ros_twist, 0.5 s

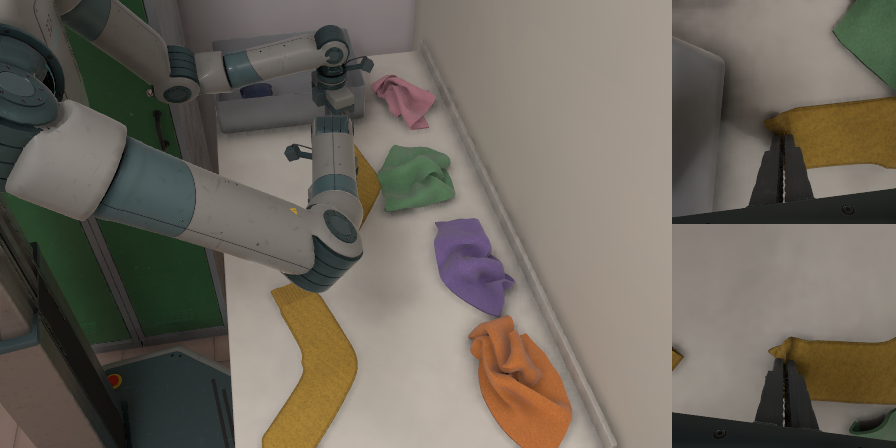R 522 34 15, 0 0 -100, 71 71 0, 3. L 609 320 15, 0 0 -100, 16 -99 0, 4. Base. Camera 257 -855 1029, 20 65 -73, 95 -30 -1

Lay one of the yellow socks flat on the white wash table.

right_twist: {linear: {x: -0.016, y: -0.050, z: 0.042}, angular: {x: 0.00, y: 0.00, z: 0.00}}
right_gripper: {position: 0.003}
left_twist: {linear: {x: -0.018, y: -0.043, z: 0.043}, angular: {x: 0.02, y: -0.12, z: 0.00}}
left_gripper: {position: 0.002}
cmd_vel: {linear: {x: 0.000, y: 0.000}, angular: {z: 0.000}}
